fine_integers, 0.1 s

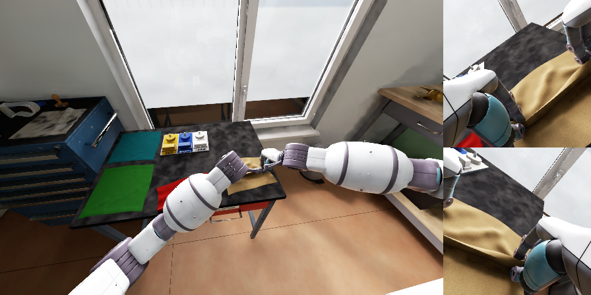R 609 -310 819, 0 -1 -100, 100 -2 0, 0, tips 23 53 151, 30 72 153, 6 67 153. L 601 -122 819, -1 0 -100, -100 3 1, 2, tips 21 -45 151, 30 -62 153, 6 -74 151. Base. Head -10 45. Camera 203 -14 1426, 70 -12 -71, -17 -99 0
60881,-31024,81865,22425,21919,-25,0,2258,5316,15058,3036,7212,15257,626,6690,15296,60080,-12206,81912,21827,-22554,-70,212,2132,-4505,15102,3003,-6159,15310,577,-7356,15096,0,0,0,-1730,7868

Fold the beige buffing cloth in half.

60870,-31023,81570,22457,21934,-45,23,2420,7020,14324,2936,6062,14856,627,6096,14996,60048,-12231,81611,21806,-22553,-96,0,2429,-6454,14403,2835,-4582,14705,577,-7183,15096,4,8,-1,-1709,7855
